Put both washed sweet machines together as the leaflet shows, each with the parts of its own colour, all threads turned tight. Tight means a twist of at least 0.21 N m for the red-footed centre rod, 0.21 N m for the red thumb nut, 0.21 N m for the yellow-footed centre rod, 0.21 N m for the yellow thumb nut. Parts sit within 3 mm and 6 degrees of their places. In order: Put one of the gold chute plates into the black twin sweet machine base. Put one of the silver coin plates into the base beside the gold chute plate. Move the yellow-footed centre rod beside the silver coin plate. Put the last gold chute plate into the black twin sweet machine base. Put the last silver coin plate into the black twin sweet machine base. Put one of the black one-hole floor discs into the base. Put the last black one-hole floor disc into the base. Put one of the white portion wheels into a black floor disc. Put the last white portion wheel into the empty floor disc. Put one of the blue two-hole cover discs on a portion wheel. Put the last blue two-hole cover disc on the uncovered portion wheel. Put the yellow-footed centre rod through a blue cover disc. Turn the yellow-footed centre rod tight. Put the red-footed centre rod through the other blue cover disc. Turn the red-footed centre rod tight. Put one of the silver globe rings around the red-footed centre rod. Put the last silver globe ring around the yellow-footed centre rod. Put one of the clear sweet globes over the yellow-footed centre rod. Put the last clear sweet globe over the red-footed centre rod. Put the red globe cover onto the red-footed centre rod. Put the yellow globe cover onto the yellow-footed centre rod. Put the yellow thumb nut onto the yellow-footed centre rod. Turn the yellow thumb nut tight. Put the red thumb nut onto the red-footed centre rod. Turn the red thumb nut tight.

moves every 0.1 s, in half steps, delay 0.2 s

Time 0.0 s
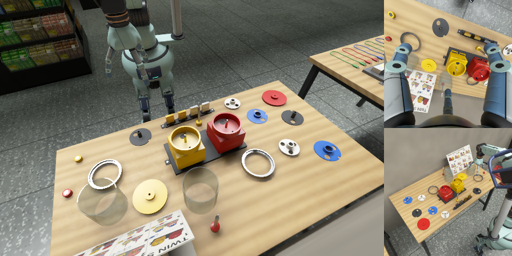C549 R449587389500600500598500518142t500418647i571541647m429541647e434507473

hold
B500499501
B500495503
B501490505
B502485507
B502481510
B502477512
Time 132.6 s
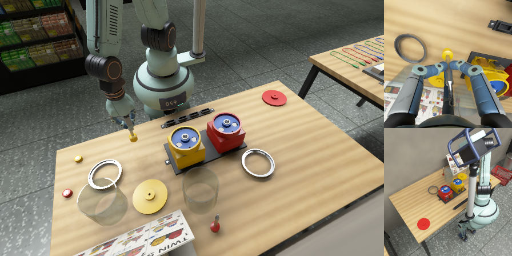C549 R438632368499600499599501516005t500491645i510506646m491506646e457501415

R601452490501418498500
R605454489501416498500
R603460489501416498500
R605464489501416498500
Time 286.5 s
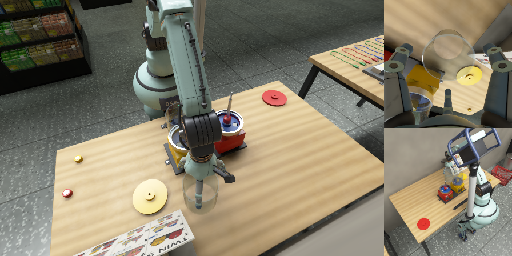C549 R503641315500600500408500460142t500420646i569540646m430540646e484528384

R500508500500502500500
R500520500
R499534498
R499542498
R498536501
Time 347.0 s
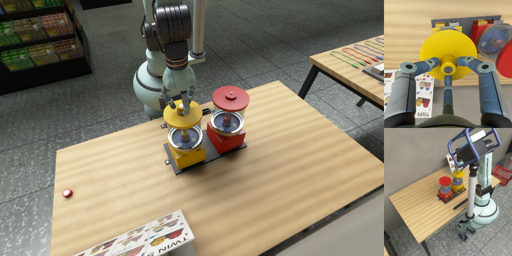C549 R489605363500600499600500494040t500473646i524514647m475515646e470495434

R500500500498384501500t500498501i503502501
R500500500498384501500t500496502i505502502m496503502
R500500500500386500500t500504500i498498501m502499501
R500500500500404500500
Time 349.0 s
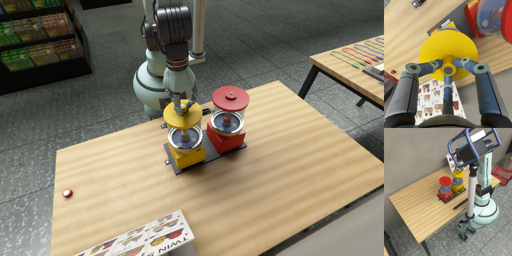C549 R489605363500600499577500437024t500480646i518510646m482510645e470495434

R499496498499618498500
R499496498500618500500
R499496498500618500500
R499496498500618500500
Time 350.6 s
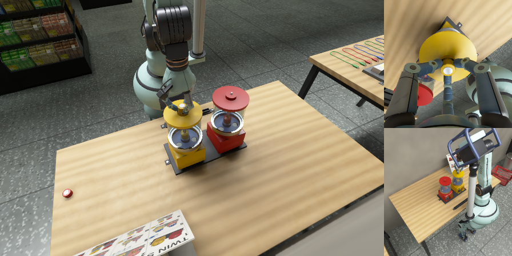C549 R489605363500600499449501586027t500479646i519510646m480511646e470495434

hold
R500500500500496500500t500494500i506503500m495503500
R500500500500490500500t500492500i507504500m493504500
R500500500500470500500t500493501i507504501m494504501
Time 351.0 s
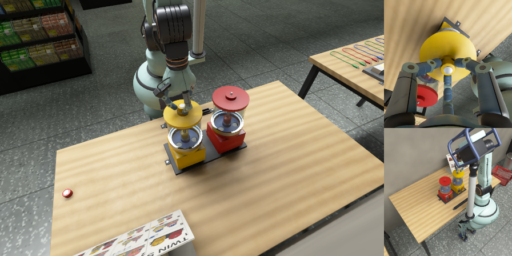C549 R489605363500600499454501589031t500476646i520512646m479511646e470495434

R500500500500444500500
R500500500500416500500
R500500500500396500500t500499500
R500500500500386500500
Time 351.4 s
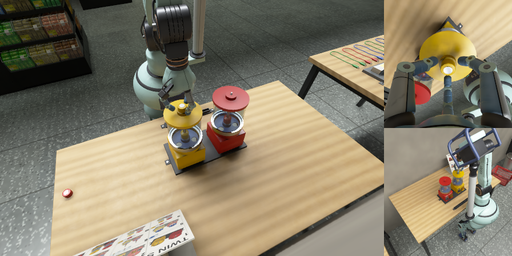C549 R489605363500600499434501576047t500469647i527516647m473515646e470495434

R500500500500384500500
R500500500498382501500
R500500500498382501500
R500500500500384500500
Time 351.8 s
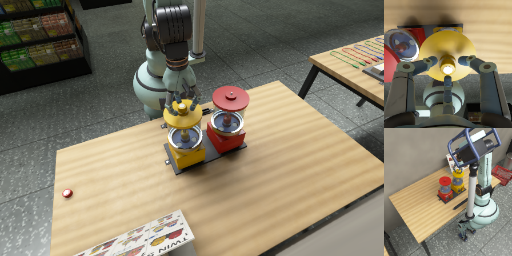C549 R489605363500600500400500503048t500468647i528516647m472515647e470495434

R500500500500384500500
R500500500500384500500
R498500501500382500500
R500500500500384500500
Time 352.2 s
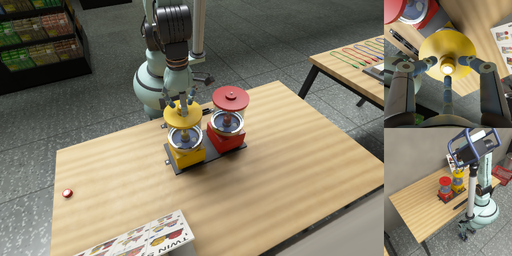C549 R489605363500600499434500425048t500468647i528516647m472515647e470495434

R500500500498384501500t500505500i496498500m504498500
R500500500498384501500
R500500500500384500500t500502500i499499500m501500500
R500500500501384502500t500506498i491494497m509495497
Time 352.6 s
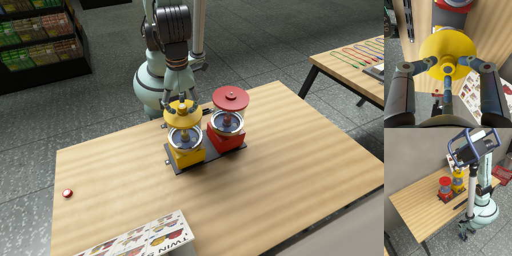C549 R489605363500600499517499401046t500469647i527516647m473515647e470495434

R500500500500384500500t500501499i498498499m502499499
R500500500500384500500t500506498i491495497m508495497
R500500500498384501500t500498501i503502501m497502501
R500500500498384501500
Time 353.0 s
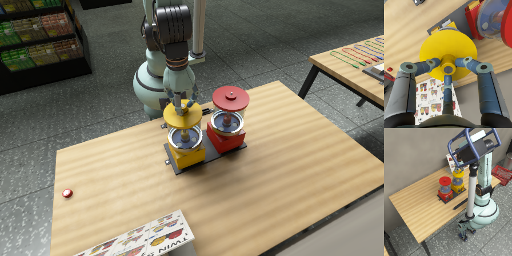C549 R489605363501600499587499450033t500475645i521512646m479512645e470495434

R500500500500388500500t500502502i503501501m497503502
R500500500500406500500t500503500i498498499m502499500
R500500500498430501500t500511496i484491494m515491494
R500500500498462501500t500505500i492495500m508495500
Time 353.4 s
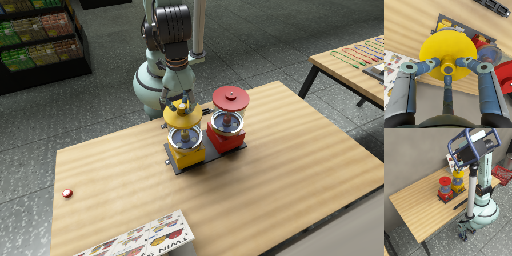C549 R489605363501600499594500534036t500474646i523513646m477513646e470495434

Rt500501500i500500501m500500501
Rt500512495i487491493m515493493
Rt500523487i473483480m528485481
Rt500528483i467480473m534482473
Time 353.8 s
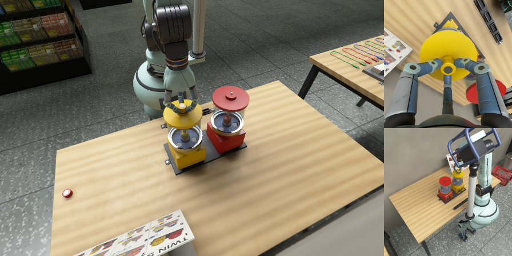C549 R489605363501600499578500563028t500478647i519512647m480510647e470495434

Ri468480474m533482475
R500498500500512500500i468481475m532483476
R498496501500534500500t500526485m531483477
R498496501502560501500
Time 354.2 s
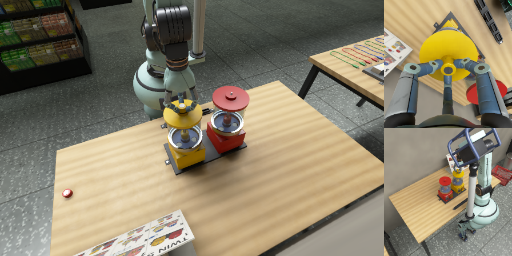C549 R489606363501600499578500563024t500480645i518510645m482510644e470495434

R498496501502584501500
R500496500500598500500
R501496502500602500500
R501496502500602500500
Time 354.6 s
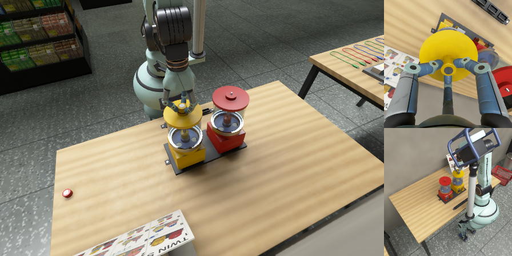C549 R489606363500600500597500526024t500481645i518510645m483510644e470495433

R500496500500602500500
R500496500502602499500
R500496500502602499500
R500496500500602500500
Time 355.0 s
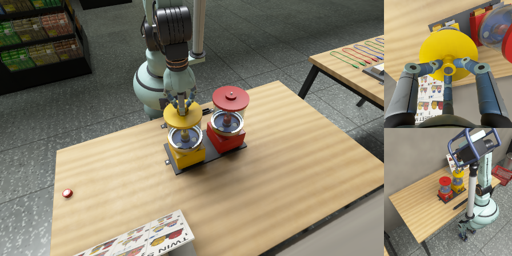C549 R489606363500600499587499451024t500481645i519509645m483510644e470495434

R500494500500602500500m530484479
R502494499502602499500
R502496499502602499500
R502496499499590498500
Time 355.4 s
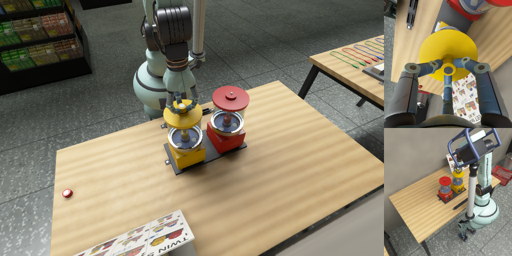C549 R489606363500600499528499404024t500480645i519509645m483510644e470495434

R501494498499572498500
R501496498500562500500i466483474
R501496498500566500500
R501494498500564500500
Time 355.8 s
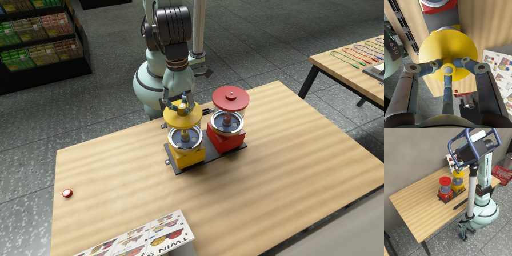C549 R489606364500600499468499405024t500480645i519509645m483510644e470495434

R499494498499558498500
R499496498499550498500
R499496498500546500500
R501494496500542500500
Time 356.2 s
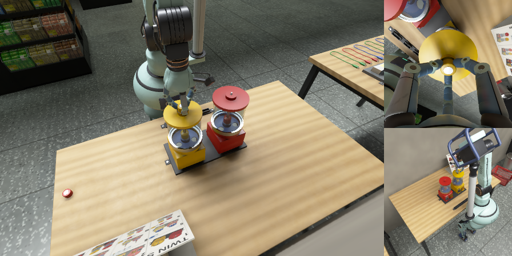C549 R489606364500600500425500434024t500480645i519509645m483510644e470495434

R501494496499538498500i465485474m528482480
R499496496499536498500
R499496496498534501500
R499494496498532501500
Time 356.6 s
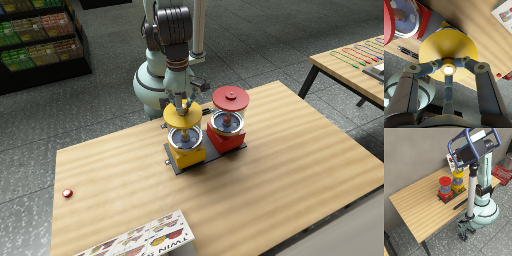C549 R489606364500600500409500458024t500480645i519508645m484511644e470495433

R499494496500530500500i464486474
R499494496500528500500
R499494496499528498500
R499494496498528499500i464487473m527480479
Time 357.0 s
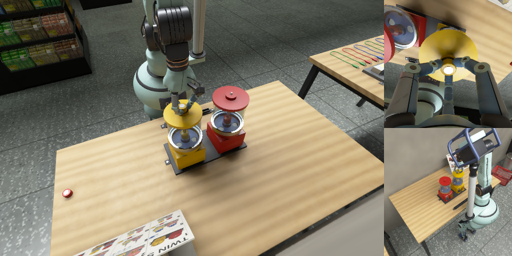C549 R489606364500600500401500484024t500480645i519508645m484511644e470495433

R499494496498526501500
R499494496500524500500
R497494497500524500500
R497494497500524500500
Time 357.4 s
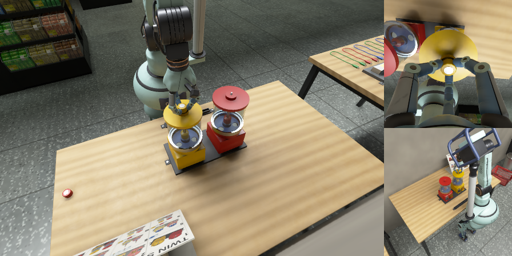C549 R489606364500600499400500504024t500481645i519508645m484511644e470495434

R497494497498522501500t501526485i463488473m526479480
R497494497498520501500
R497494497500520500500
R497494497500520500500
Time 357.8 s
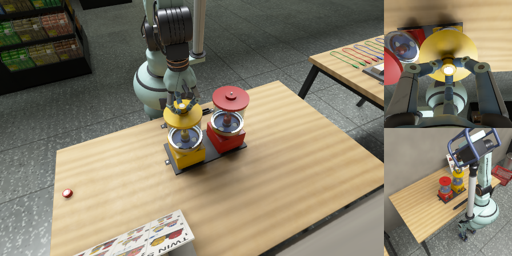C549 R489606364500600500402500519024t500481645i519508645m485512644e470495433

R497494497498520501500
R497494497498518501500t501525485i462489473m525477480
R497494497500516500500
R497494497500514500500
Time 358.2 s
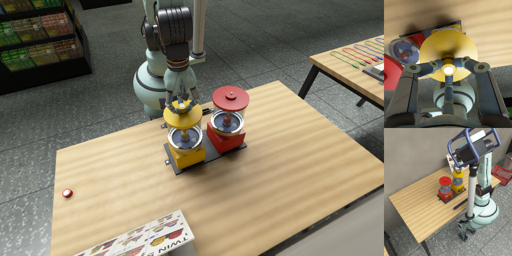C549 R489606364500600500405500532024t500481645i519508645m484512644e470495433

hold
hold
Rt501520490i469488480m521484486
Rt500507497i488497495m507493496
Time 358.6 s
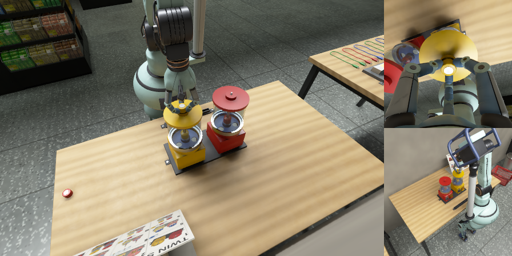C549 R489606364500600500409500541024t500481645i519508645m484512644e470495433

Rt500499500i501501500m499500500
R497496497t500497500i502502500m497501500
Rt500496500i503503500m496502500
Rt500492500i506506500m492503500
Rt500491501i505505501m491502501
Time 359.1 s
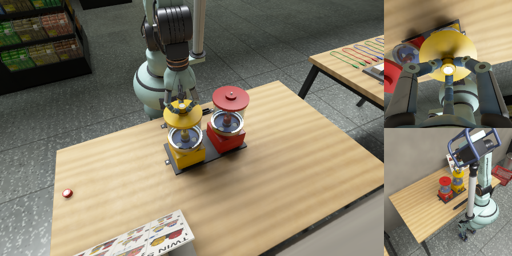C549 R489605364500600500409500541028t500478646i521508646m483513645e470495433

Rt500494501i504504501m493501501
Rm497500501
Ri501502500
hold
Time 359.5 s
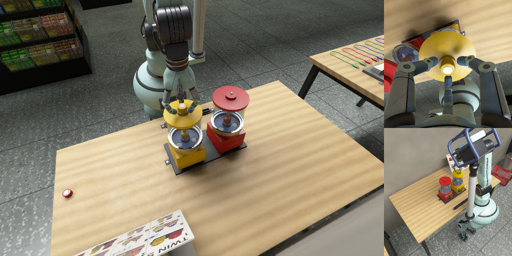C549 R489605363500600500409500542045t500469646i526514646m473516646e470495434

Ri500501500
hold
R500498500
R500488500
R498478501
R491464498500498500500
R479456493500494500500
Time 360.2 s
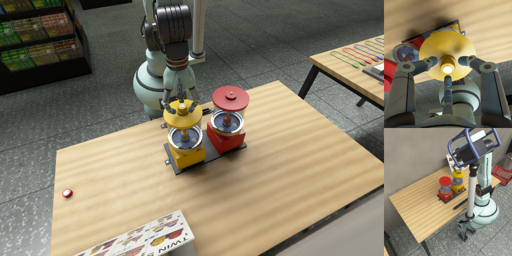C549 R489604363500600500409500542047t500468647i527516646m473516646e470495434

R448472479500484500500
R418498467500476500500t500501500
R403522461500472500500t500504499i495497499m505497499
R399540460498470501500t500501500i500499500m500500501
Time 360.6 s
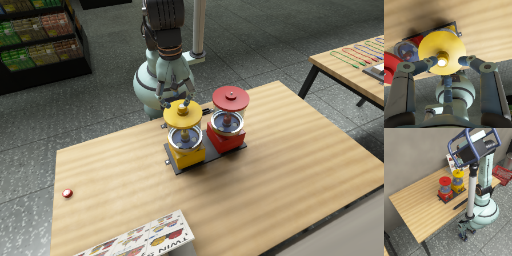C549 R483597361500600499407500536047t500468647i527516646m473516646e469494437

R398552463498470501500t500504499i495497499m505497499
R398556463499470502500t500499501i501501501m499501501
R402560462499470502500m499501500
R402562462499472502500
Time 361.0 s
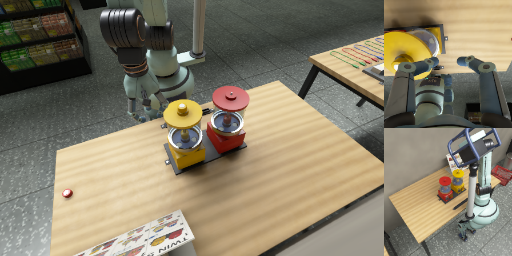C549 R461604353501600499401501515042t500471646i525514646m475515646e466496427

R402564464499472502500t500499500
R405564465499472502500
R404568463499472502500
R404568463499472502500
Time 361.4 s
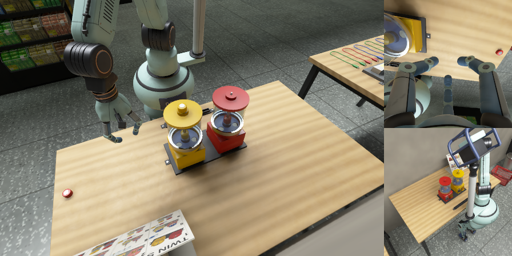C549 R443616346501600500400501496044t500470647i526515647m474515647e459502412

R404566463498472501500
R407564464498472501500
R405566465499472502500
R404568463499472502500
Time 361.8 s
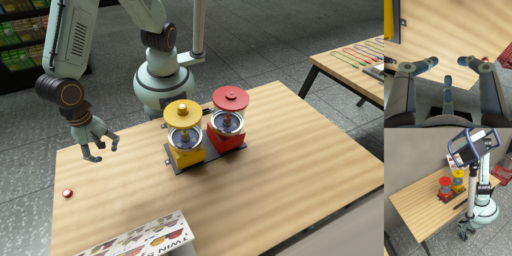C549 R419632337501600500404501472045t500470647i526515647m474515646e447513397

R406568463499472502500
R405570465499472502500
R407568464496472501500
R411566465496472501500
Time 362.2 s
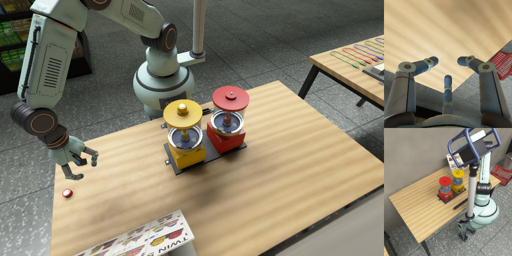C549 R398646329501600500412501453045t500470647i526515647m474515646e433529387

R423560470499476502500
R436552475499482502500
R460536482499488502500
R479524492498492501500
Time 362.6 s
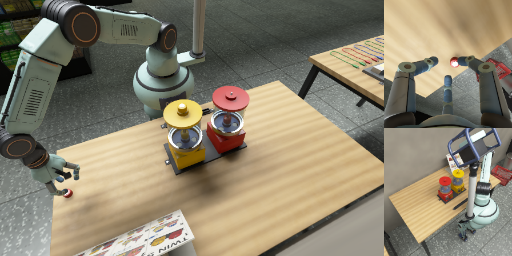C549 R379660322501600500423501436045t500470647i526515647m474515646e420548380

R491512496
R495504497
hold
hold
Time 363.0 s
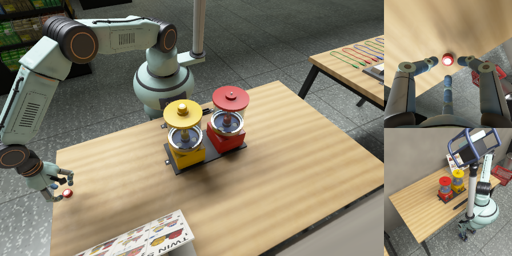C549 R373665320501600499427500431045t500470647i526515647m474515646e416556379

hold
R498508501
R496520501501500502500
R494534502
R496542501
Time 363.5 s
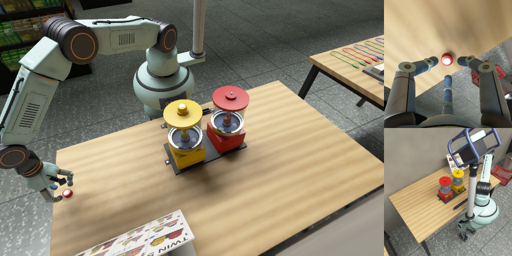C549 R373666320501600499427500431045t500470647i526515647m474515646e416557379

R499536502
R500524500
R500512500
hold
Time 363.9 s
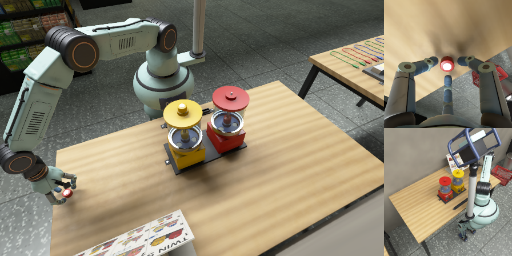C549 R372673320500600500427500431045t500470647i526515647m474515646e415562378

hold
Rt500506500i494496500m505497500
Rt500512500i489494500m510494500
Rt500512500m510494500
Rt500504499i495497498m504497499
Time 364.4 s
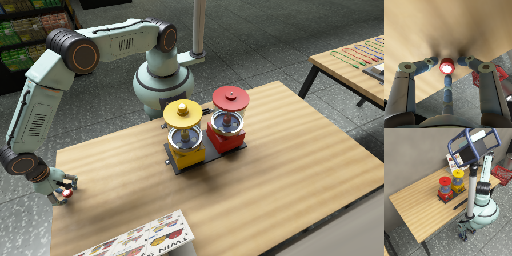C549 R372675320500600499427499431043t500471647i525515647m474515647e415563377

Rt500509495i488492493m511493494
Rt500516491i479487487m520488488
Rt500519490i477486485m523487486
Ri477487486
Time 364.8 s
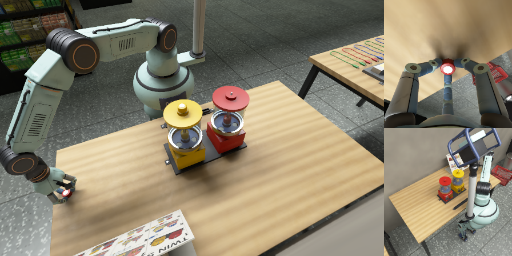C549 R372675320500600499427499431027t500478647i518511647m480511647e415563377

Ri478487487
hold
hold
R500488500
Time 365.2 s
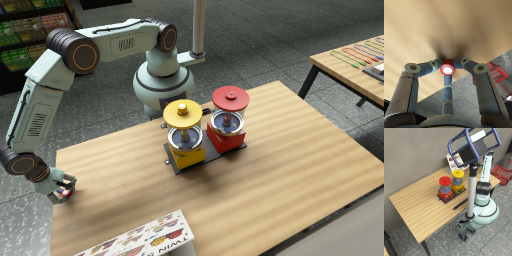C549 R372675320500600499427499431025t500479646i517510646m481511646e415563377

R502472501500498500500
R514452506500488500500
R531434512500476500500
R551424519501460502500
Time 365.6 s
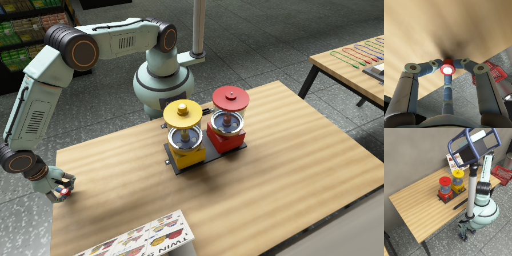C549 R372671320500600499428499430025t500479646i517510646m481511646e415561378

R567418524501446502500
R577420530502438499500
R582424533502432499500
R587428533502430499500
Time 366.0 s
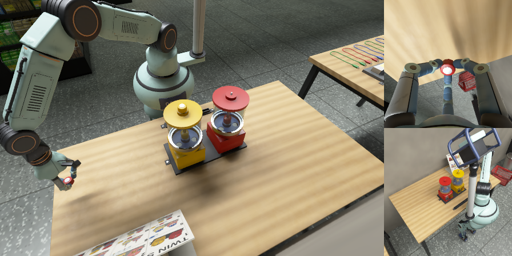C549 R384654325499600498455498411025t500479646i517510646m481511646e423542382

R589432533502430499500i479486487m523487486
R590436532502428499500
R593436534504424499500
R592438536504426499500
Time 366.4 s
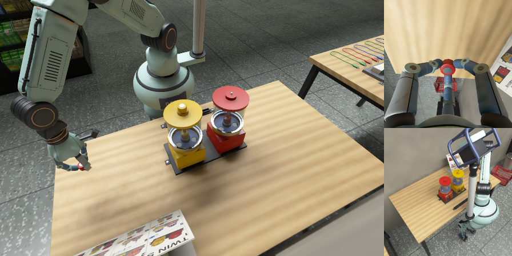C549 R403639332499600498507498400025t500479646i517510646m482511646e436524390

R592440536502426499500
R593442536502424499500
R593442536502422499500
R593442534502424499500
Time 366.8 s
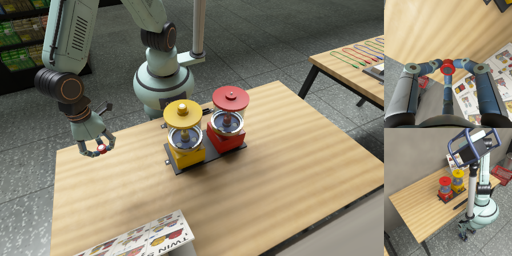C549 R421627339499600499553499415025t500479646i517510646m482511646e449510401

R595442535501424498500
R596444537501422498500
R596444537502420499500i479487488m522486487
R596446537502422499500
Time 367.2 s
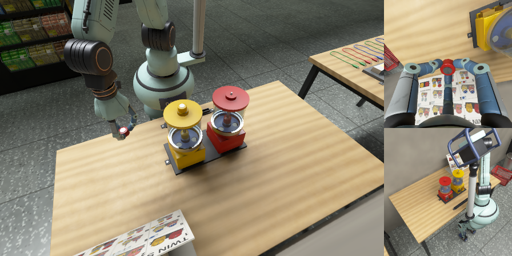C549 R441615347499600498591500458025t500479646i517510646m482511646e460501415

R598446536502420499500
R598450536502422499500
R600450536502420499500
R600452538502418499500
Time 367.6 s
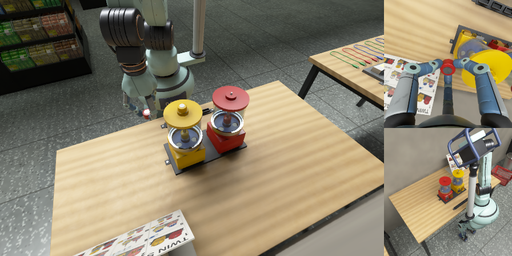C549 R465601356499600498597502524025t500479646i517510646m482511646e467495430

R600454538503418497500
R602456537503418497500
R602460537502418499500
R605466539502414499500
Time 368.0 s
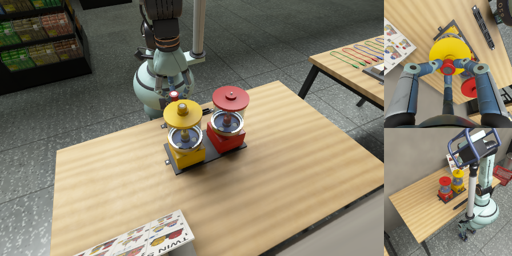C549 R486591365499600499566501575025t500479646i517510646m482511646e468493441

R607472540501412498500
R609482539501414498500
R610494541501414498500
R602518537501418498500
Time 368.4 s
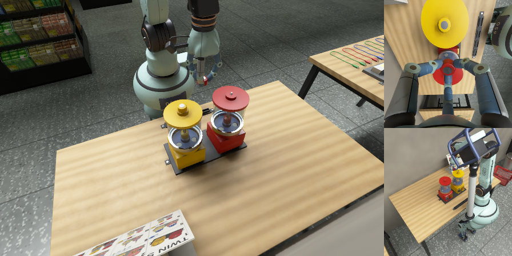C549 R509584373499600499508502600025t500479646i517510646m482511646e467493444

R591542534502426499500
R565562523502448499500
R539570514501470498500m522485486
R518556505501486498500
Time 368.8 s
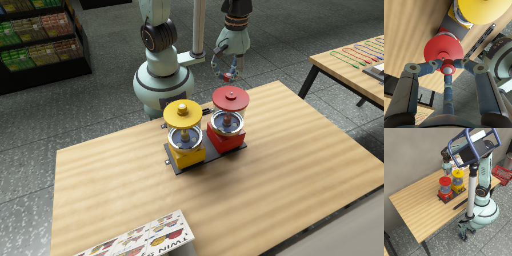C549 R529590381498600499452500588025t500479646i517510646m482511646e472494439

R506534500
R502516499
R500506500499500498500
hold
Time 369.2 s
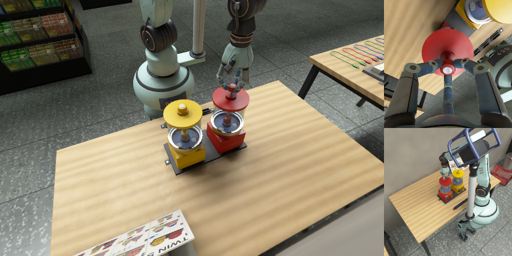C549 R533601382499600499444500583025t500479646i517510646m481510646e478495434

hold
hold
R500502500501500496500
R499506498500500492500
R498510499501500487500
